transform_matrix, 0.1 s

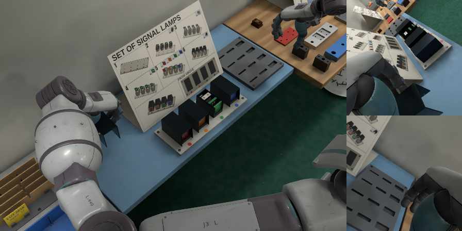R 591 -395 161, 0 0 -100, 100 -2 0, 62, tips 22 17 153, 30 99 154, 6 99 155. L 766 325 158, 17 -1 -99, 7 100 1, 49, tips 22 -23 153, 30 -92 154, 5 -92 154. Base. Camera 62 722 1173, 44 -44 -78, -71 -71 0
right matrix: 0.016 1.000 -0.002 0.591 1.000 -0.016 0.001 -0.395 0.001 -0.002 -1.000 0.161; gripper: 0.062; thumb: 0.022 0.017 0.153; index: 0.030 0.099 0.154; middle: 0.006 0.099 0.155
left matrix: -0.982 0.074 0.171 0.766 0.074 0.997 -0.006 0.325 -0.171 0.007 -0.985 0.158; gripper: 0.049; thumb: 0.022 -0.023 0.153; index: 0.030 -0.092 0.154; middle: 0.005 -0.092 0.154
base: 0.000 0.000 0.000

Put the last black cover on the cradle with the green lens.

right matrix: 0.017 1.000 0.000 0.592 1.000 -0.017 -0.001 -0.395 -0.001 0.000 -1.000 0.161
left matrix: -0.983 0.071 0.167 0.731 0.069 0.997 -0.014 0.282 -0.167 -0.002 -0.986 0.157; gripper: 0.034; thumb: 0.023 -0.041 0.150; index: 0.030 -0.081 0.153; middle: 0.006 -0.085 0.153
